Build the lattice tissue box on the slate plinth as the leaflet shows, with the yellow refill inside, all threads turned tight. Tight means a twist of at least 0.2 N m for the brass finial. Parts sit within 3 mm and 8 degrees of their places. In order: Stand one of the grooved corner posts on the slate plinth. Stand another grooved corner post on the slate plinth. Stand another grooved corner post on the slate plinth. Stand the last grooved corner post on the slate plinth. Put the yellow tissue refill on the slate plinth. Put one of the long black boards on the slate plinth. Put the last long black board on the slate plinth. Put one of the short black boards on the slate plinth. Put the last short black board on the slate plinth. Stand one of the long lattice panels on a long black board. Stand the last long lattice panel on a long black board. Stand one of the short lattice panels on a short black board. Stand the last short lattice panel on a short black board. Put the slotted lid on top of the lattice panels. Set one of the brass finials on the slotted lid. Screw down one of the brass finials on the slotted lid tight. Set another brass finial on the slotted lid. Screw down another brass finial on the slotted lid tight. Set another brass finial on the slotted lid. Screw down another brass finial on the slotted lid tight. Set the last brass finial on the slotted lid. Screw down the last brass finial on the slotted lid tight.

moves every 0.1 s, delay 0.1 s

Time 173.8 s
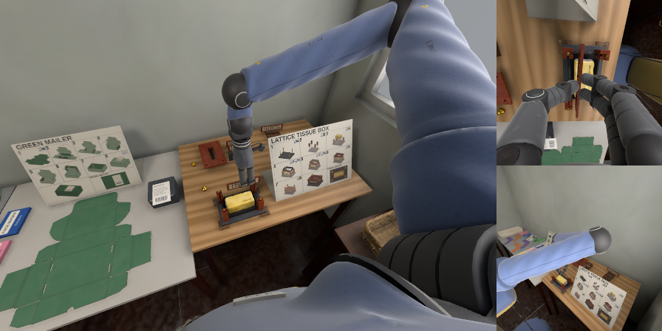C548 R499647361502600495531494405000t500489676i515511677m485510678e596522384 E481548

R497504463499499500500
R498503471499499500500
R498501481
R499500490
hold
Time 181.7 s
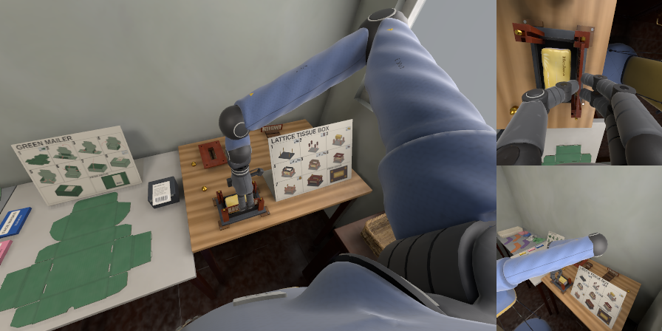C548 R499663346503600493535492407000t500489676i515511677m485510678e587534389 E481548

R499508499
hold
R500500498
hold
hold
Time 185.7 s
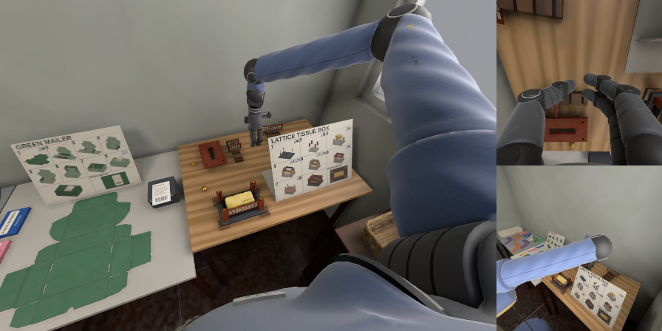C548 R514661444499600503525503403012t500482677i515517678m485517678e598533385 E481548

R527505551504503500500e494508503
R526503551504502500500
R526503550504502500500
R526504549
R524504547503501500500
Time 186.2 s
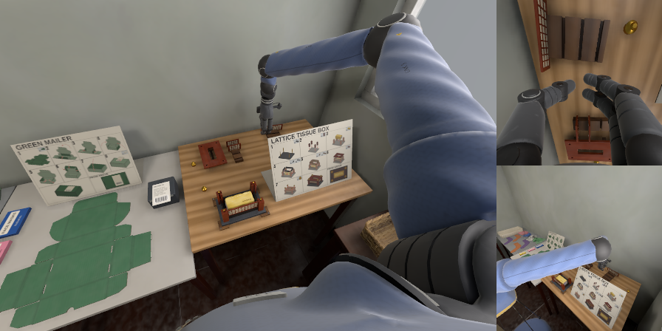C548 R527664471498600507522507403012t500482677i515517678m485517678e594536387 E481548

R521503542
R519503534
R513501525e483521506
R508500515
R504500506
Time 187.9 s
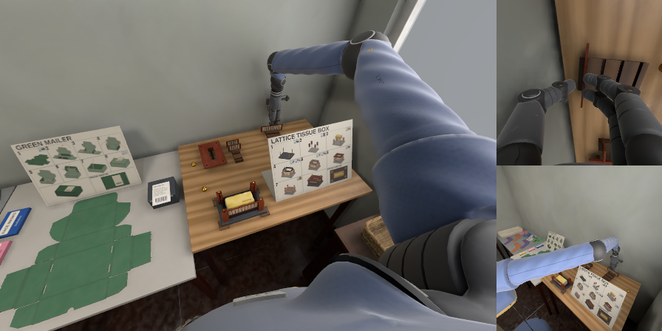C548 R540667494498599510521510403012t500482677i515517678m485517678e584545390 E481548

hold
hold
R501502495500501500500
R502507491
R502510492
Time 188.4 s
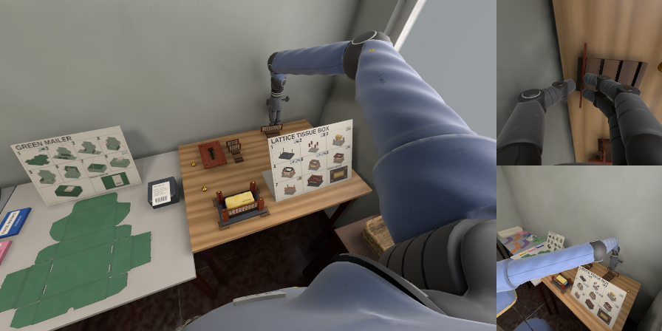C548 R540668493498599510520510403012t500482677i515517678m485517678e585545389 E481548

R501511496
R500510498
R499508498
R500503498
hold
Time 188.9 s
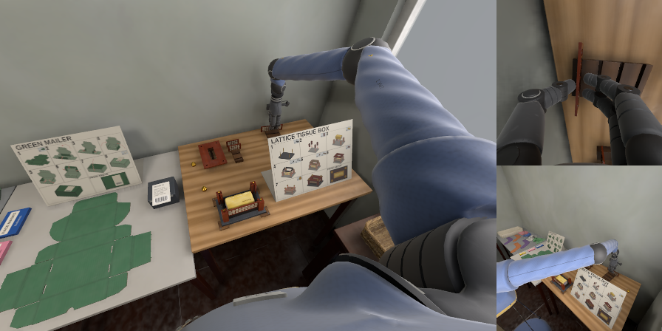C548 R540674492498599510520510403012t500482677i515517678m485517678e586548389 E481548

hold
hold
R499499498t500505500i500497501m500497501
R499499497i500496501m500496501
R500499496t500506500i500496500m500495500
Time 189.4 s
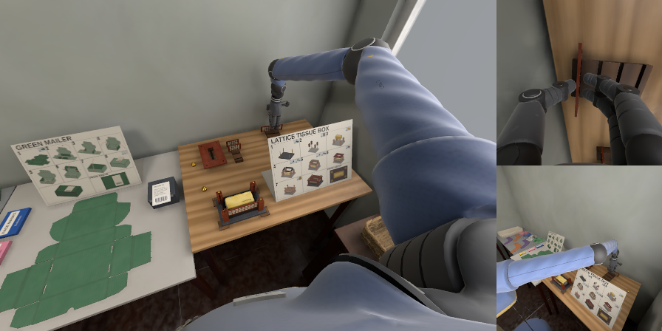C548 R541675492498599510520510403009t500484677i515516678m485516678e586549389 E481548

Rt500506500i500494500m500494500
R500498497t500505500i500494500m500494500
Rt500502499i500499499m500498499
Rt500509495i500494496m500494496
Rt500516492i500489494m500489494
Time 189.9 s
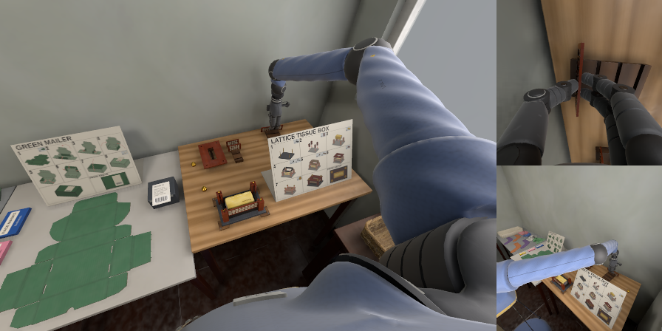C548 R541675491498599510520510403002t500488678i515512679m485512679e587548389 E481548

Rt500520490i500485494m500485493
Ri500486494
Rt500518491
Ri500486494
R500497498
R500493498
R499488498
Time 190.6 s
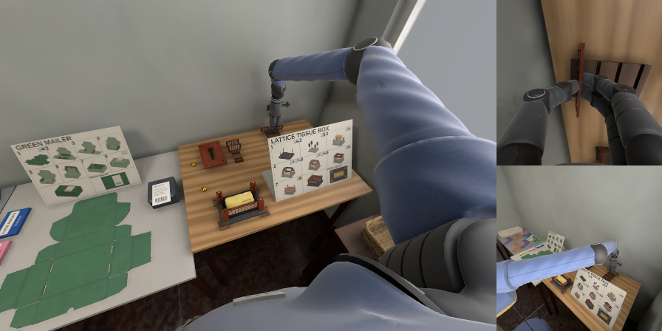C548 R541674491498599510520510403000t500490676i515511678m485511678e588548389 E481548

R496483494
R493481487
R487483475499499500500
R481487463497498499500
R477488455497498499500
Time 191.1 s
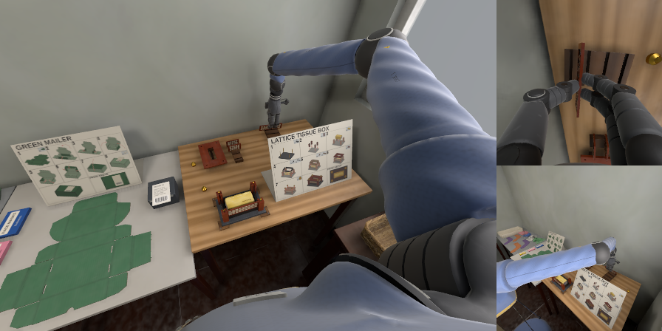C548 R535666481498600509521509403000t500490676i515511678m485511678e594542387 E481548

R474489450497498500500
R475488448497498500500e510491496
R476488448496498499500e503491498
R476489447496498499500e504495498
R475489447496498499500e502497499
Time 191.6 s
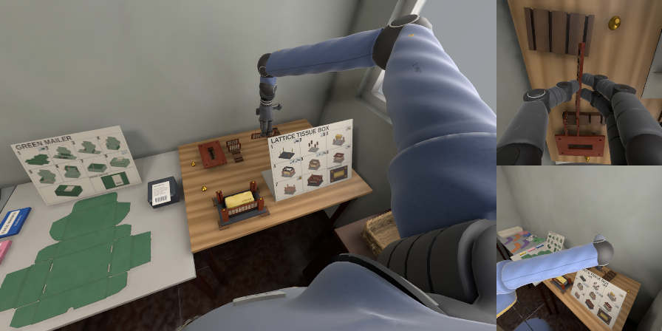C548 R523661456499600505525505403000t500490676i515511678m485511678e601536385 E481548

R476490448496498499500e499497500
R475490447495498500500e498495500
R475490447495498499500
R475490448496497499500
R474490448496497499500
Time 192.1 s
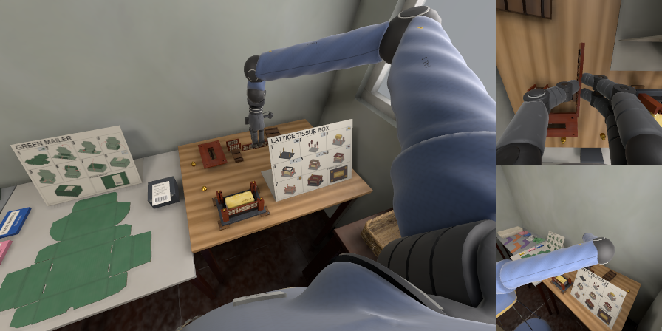C548 R511656428501600500529500404000t500490676i515511678m485511678e602532384 E481548

R474490448495498499500e488492503
R475491447495498499500e481481503
R477491445e484483502
R480492445498499500500e489492501
R485495446498499500500
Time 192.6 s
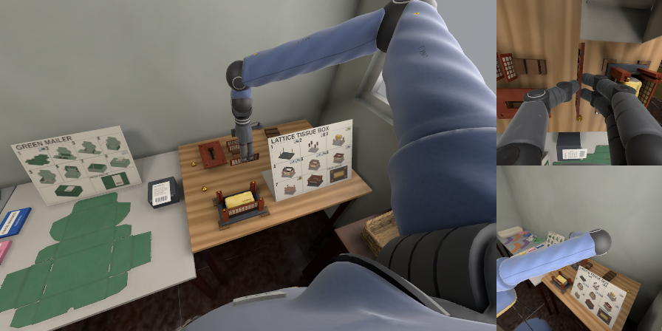C548 R498651399502600495532495405000t500490676i515511678m485511678e596525385 E481548

R487495450
R488496454
R488497458
R490497463e491501503
R493497472e493500502
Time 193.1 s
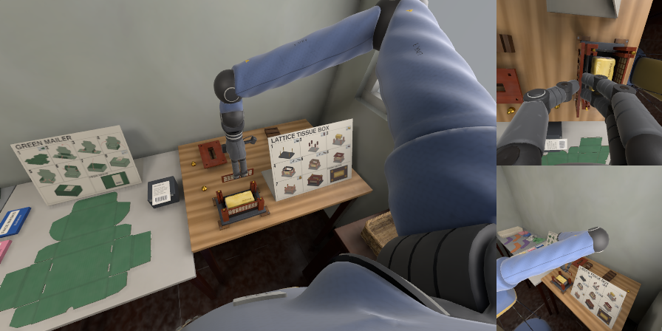C548 R492649374502600494533494406000t500490676i515511678m485511678e590524386 E481548

R495497482e496500501
R498499490
hold
R499499499499500500500
hold
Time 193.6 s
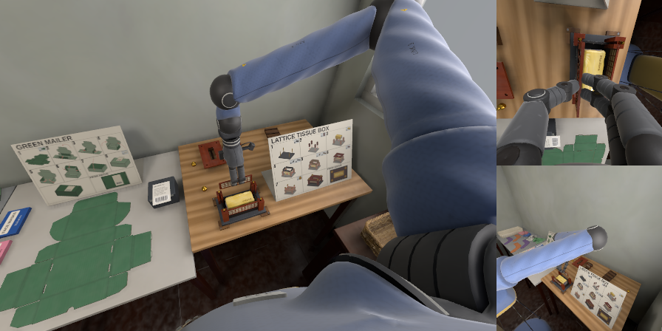C548 R491649367502600494533493406000t500490676i515511678m485511678e587524387 E481548

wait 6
R499499499
hold
hold
R500503499499500498500
R501508500498499497500
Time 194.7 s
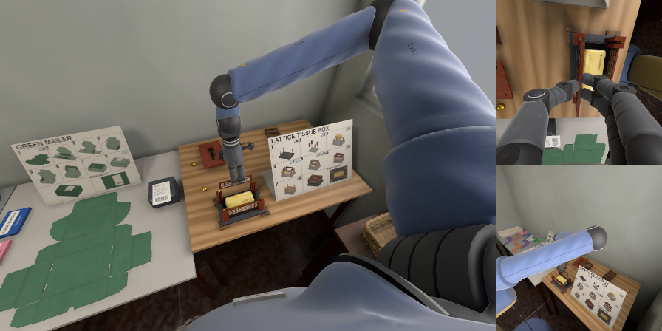C548 R491649367502600493533493406000t500490676i515511678m485511678e587524387 E481548

R500510500499499497500
R499509498
R499507498501500499500
R500505499
R499502499
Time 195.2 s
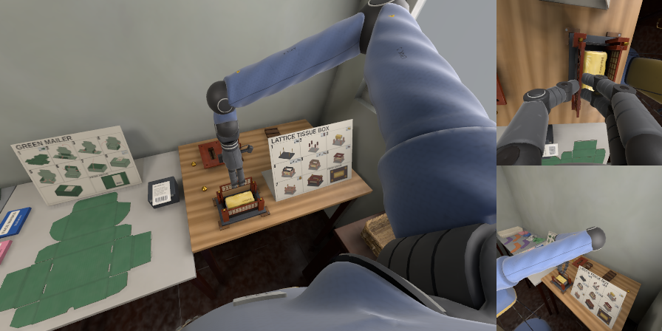C548 R491655367507599492533490406000t500490676i515511678m485511678e583527388 E481548

R499500498
R499500498
R500501499500500501500
hold
R500499499499499501500
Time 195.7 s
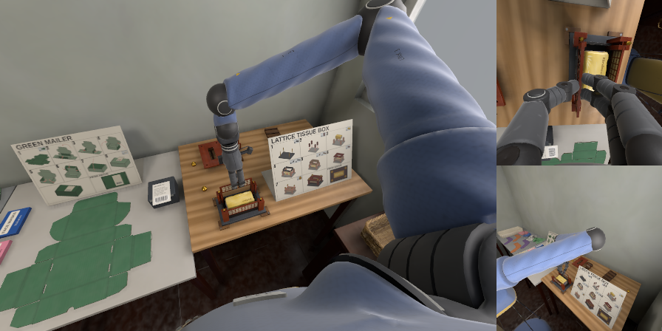C548 R491656368506599492533490406000t500490676i515511678m485511678e583528389 E481548

R500499499499500501500
R500500498500502501500
R500500498500501501500
R499500499500499501500
R499500499
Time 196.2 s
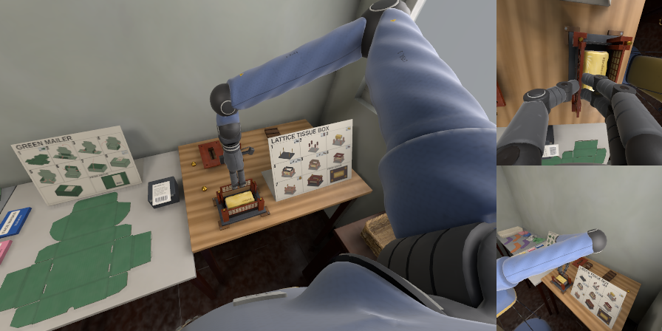C548 R491657368504599491533490406000t500490676i515511678m485511678e586529388 E481548

hold
hold
hold
hold
R499505499
R499512499
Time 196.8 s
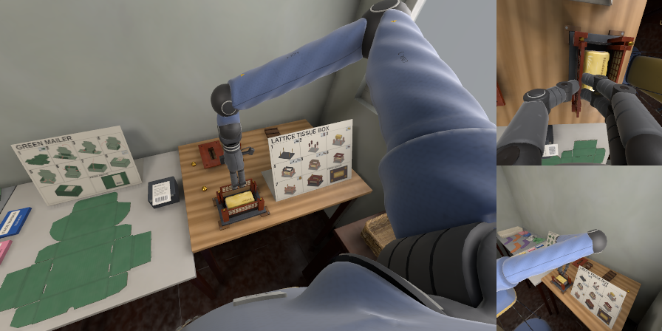C548 R491657368504600491534490406000t500490676i515511678m485511678e586529388 E481548

R500516499e498510502
R500517499
R499513498
R499509498
hold
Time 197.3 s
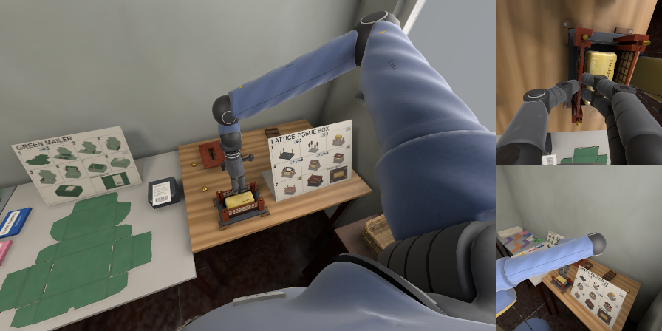C548 R491666368504599491534490406000t500490676i515511678m485511678e584535389 E481548

R500500499
hold
hold
Rt500513493i500489495m500489495
Rt500505498i500496499m500496499
Rt500499500i500501500m500501500
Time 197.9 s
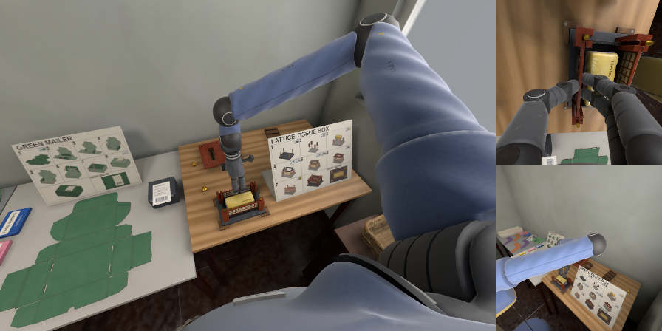C548 R491667368504600491534490406000t500490676i515511678m485511678e584536390 E481548

Rt500498500i500502500m500502500
Rt500497500i500503500m500503500
Rt500496500i500504500m500504500
hold
Rt500497500i500501500m500502500
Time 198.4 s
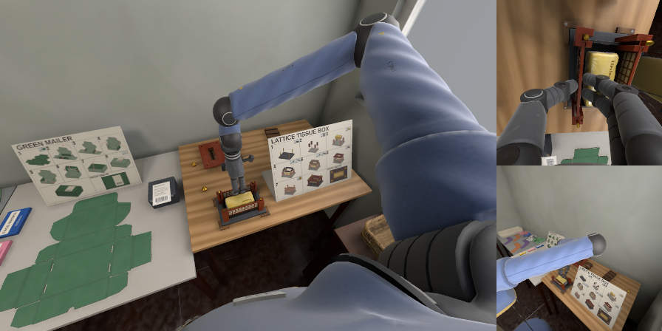C548 R491667368504600491534490406008t500485677i515515678m485515678e584536390 E481548

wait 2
Rt500499500i500501500
Ri500501500
R499497499
R499492499
R499485499
R499477500
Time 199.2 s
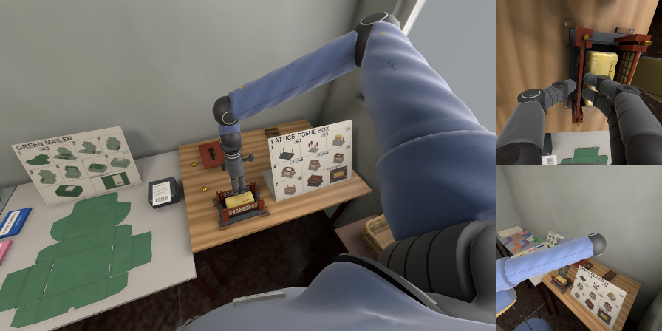C548 R491666368504600491534490406012t500482677i515517678m485516678e584535389 E481548

R499471504
R498477520e503484496
R496488538
R495497549501500500500
R494502555
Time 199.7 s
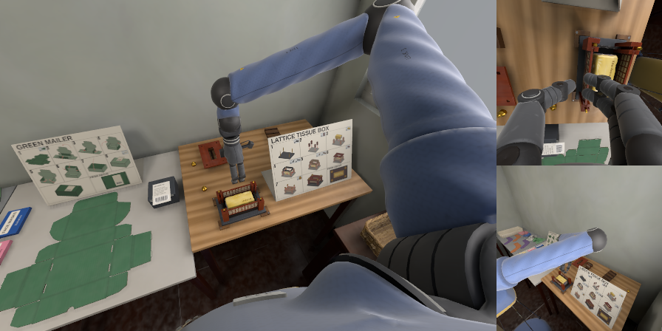C548 R490654380504600491534490406012t500482677i515517678m485517678e586527388 E481548

R495504555e491501502
R495504554
R494503555502500500500
R495504555
R495505554e481505504
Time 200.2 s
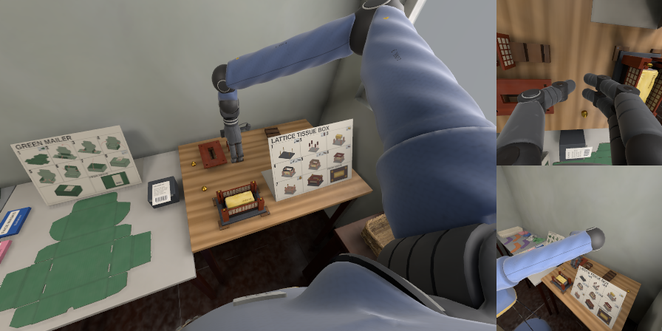C548 R487656408503600491533490406012t500482677i515517678m485517678e581528389 E481548

R495505554502501501500e478505504
R494504554
R495505552503500500500
R496508542
R497513530
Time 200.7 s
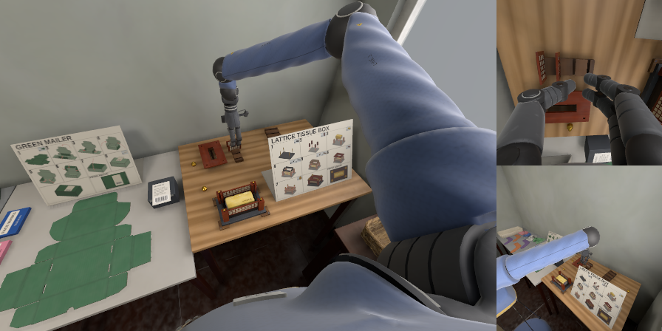C548 R485660439503600492533492406012t500482677i515517678m485516678e568531391 E481548

R499515517
R499513506
R499507500
hold
hold
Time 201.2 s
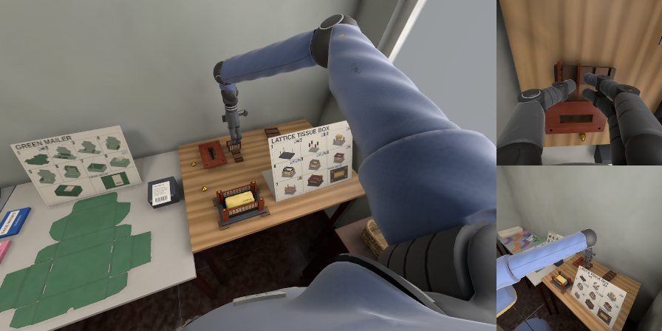C548 R484667448503600493533493406012t500482677i515517678m485516678e561537392 E481548

hold
hold
hold
R500499498
hold
hold
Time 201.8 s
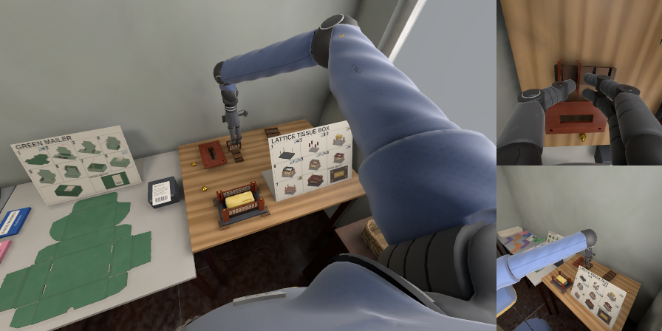C548 R484667448503600494533493406012t500482677i515517678m485516678e562537392 E481548

hold
R500504498
R500509498
R500511498
R499510499
R499510499
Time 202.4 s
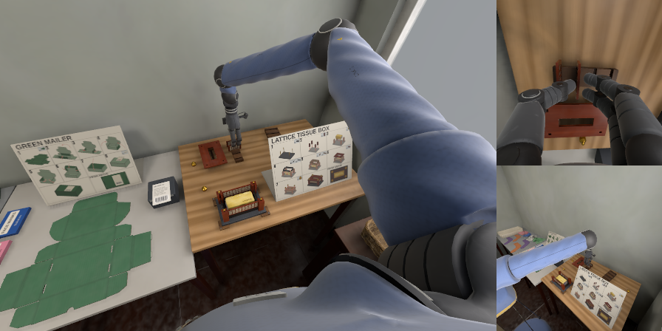C548 R484670448503600494533493406012t500482677i515517678m485516678e561539392 E481548

R500508498
R500504498
hold
hold
hold
hold
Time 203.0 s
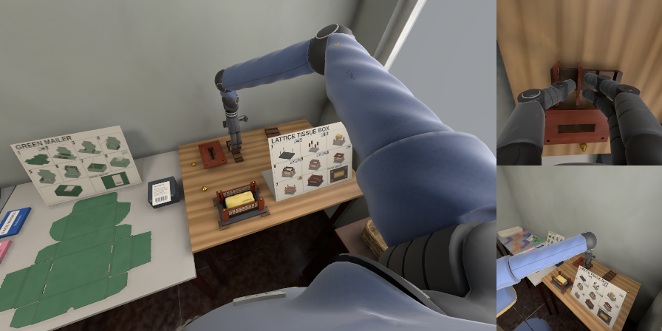C548 R484675448503600494533493406012t500482677i515517678m485516678e561542392 E481548

Rt500505500i500495500m500495500
hold
Rt500505500i500495500m500495500
Rt500505500i500495500m500494500
R499498499500501500500t500501500i500495500m500494500
Rt500504498i500497498m500497498
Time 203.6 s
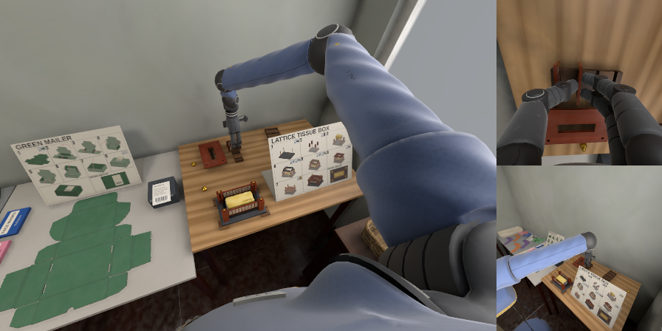C548 R484674448503600494533493406002t500487677i515512679m485511679e561542392 E481548

Rt500511494i500493496m500492495
Rt500519491i500489494m500488494
Rt500519491i500487494m500486494
hold
Ri500486494
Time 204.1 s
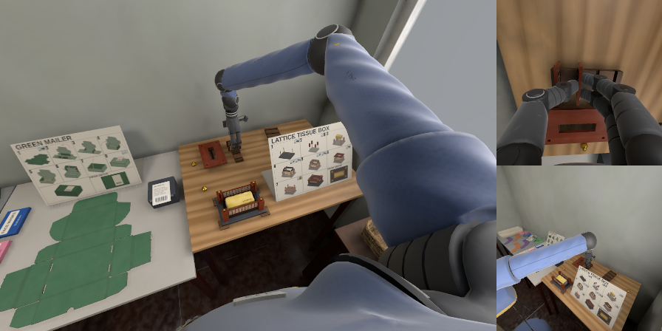C548 R484674448503600493532493406000t500489676i515511677m485510678e561542392 E481548

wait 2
R500493498
R500487498
R499480496500501500500e501490499
R499477490500504500500e503489499
R498478477500510500500e512493499
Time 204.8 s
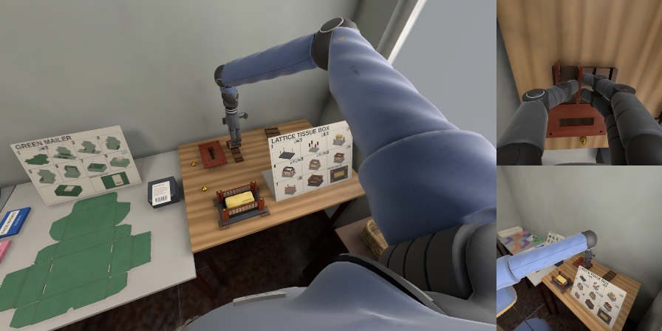C548 R484668447502600494531493405000t500489676i515511677m485510678e562538392 E481548

R497481463500516500500e521495498
R496485451500522500500
R495485444499525500500
R495485440499527500500
R494486439499527500500e522502497
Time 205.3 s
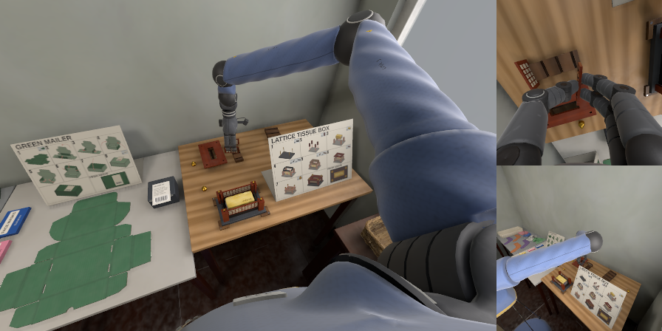C548 R482659423499600494494494400000t500489676i515511677m485510678e576535390 E481548

R494486439499527500500e515489496
R494485439498528500500e509485496
R494485439498528500500
R495485440498527500500
R495485440498527500500e506503500
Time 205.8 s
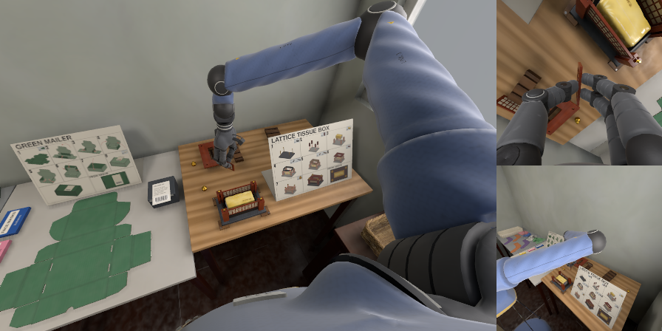C548 R480651390496600496444494417000t500489676i515511677m485510678e585530389 E481548

R495486440498527500500e499500500
R494486440499527500500e492491500
R494487441499525500500e486480499
R495492450498522500500e484485499
R496500461498517500500
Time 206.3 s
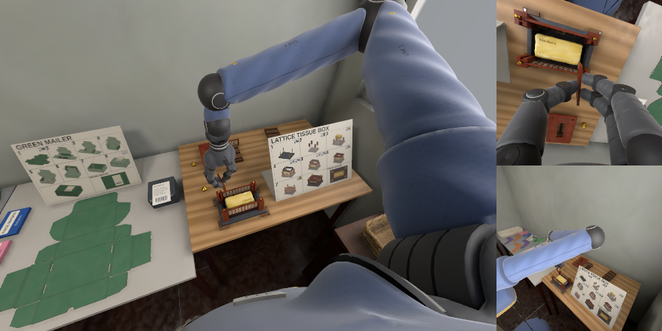C548 R477645359493600498411493455000t500489676i515511677m485510678e581526389 E481548

R498508477499510500500
R499513490499504500500
R499509496
hold
hold
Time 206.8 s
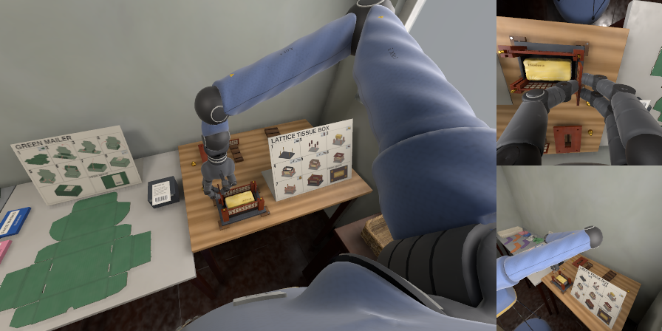C548 R477649350493600498406493467000t500489676i515511677m485510678e576528390 E481548

hold
hold
hold
hold
R500503498498500499500
R500508497496499499500
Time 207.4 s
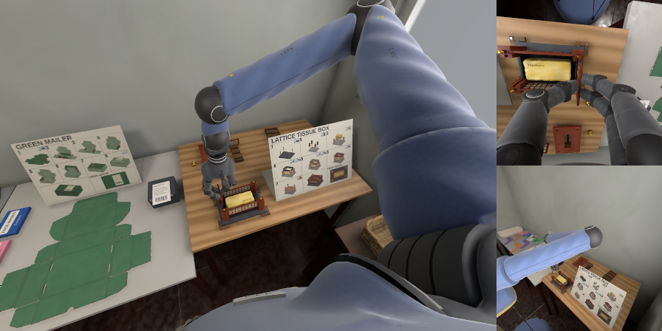C548 R477649350493600497406493467000t500489676i515511677m485510678e576528390 E481548

R500510498496499499500
R499509500497500499500
R499508500498500499500
R499506499
hold
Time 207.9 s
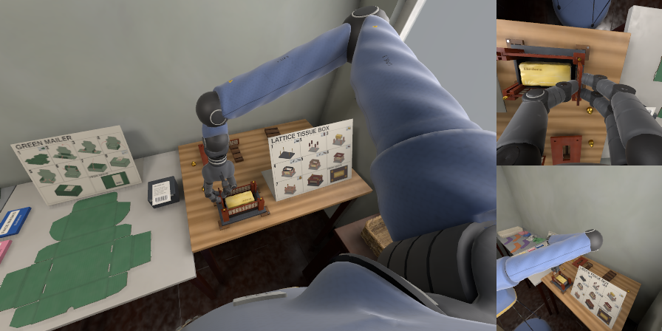C548 R477655350495599491406492467000t500489676i515511677m485510678e576533390 E481548

R499500499
R500500499502500501500
R500500498503500501500
R500499498502499501500
R500499498502499500500e501498500
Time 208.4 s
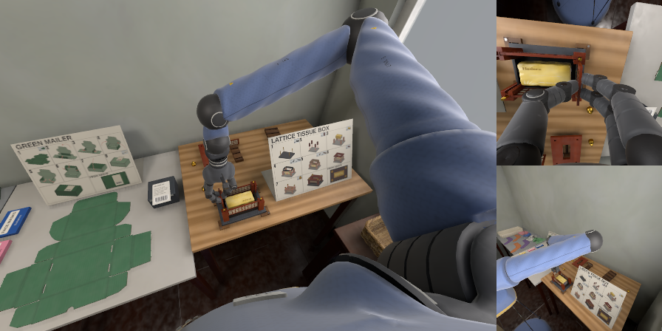C548 R477655350494600494406492466000t500489676i515511677m485510678e576534391 E481548

R499500498502501500500e499498500
R498500498501503500500
R500500497502501501500
R501500498502499501500
R500500498
